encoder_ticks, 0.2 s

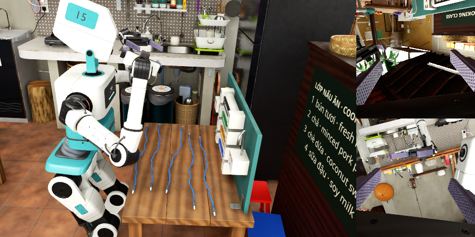R joints 72 37 -8 110 -49 78 13, 306 -87 553, -15 98 -9, -92 -10 38, 128. L joints 39 63 40 135 -63 78 24, 302 215 517, 63 -77 -9, 76 64 -10, 128. Torso joints 309. Base. Camera 494 -1317 885, -2 90 -44, 100 4 4
2863,2466,1954,3296,1496,2941,2197,128,2489,2762,2508,3585,1336,2932,2316,128,309,0,0,2048

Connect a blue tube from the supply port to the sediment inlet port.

2873,2470,1934,3248,1504,3025,2139,88,2483,2776,2458,3568,1343,2949,2246,88,309,0,0,2048
